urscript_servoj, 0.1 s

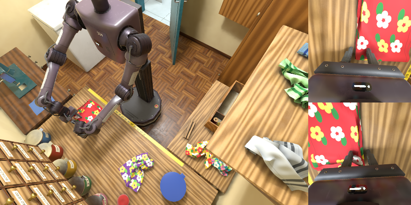R joints 56 11 -65 42 -73 -23 18, 554 -72 856, -5 18 -98, 100 0 -5, 42. L joints 30 -5 0 54 -56 -83 -32, 550 84 855, -5 -17 -98, -100 -1 5, 43. Torso joints 863. Base. Camera 454 623 1879, -31 -28 -91, -60 80 -4
servoj([0.9794, 0.1851, -1.1301, 0.7276, -1.2710, -0.4094, 0.3161]) # right
rq_move(158) # right
servoj([0.5154, -0.0845, -0.0033, 0.9471, -0.9703, -1.4458, -0.5504]) # left
rq_move(155) # left
set_torso([0.863])
set_base([0.000, 0.000, 0.0000])

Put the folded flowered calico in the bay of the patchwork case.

servoj([0.9720, 0.1969, -1.1287, 0.7537, -1.2769, -0.4134, 0.3240]) # right
rq_move(181) # right
servoj([0.5022, -0.0847, -0.0051, 0.9594, -0.9736, -1.4459, -0.5461]) # left
rq_move(181) # left
set_base([0.000, 0.000, 0.0001])
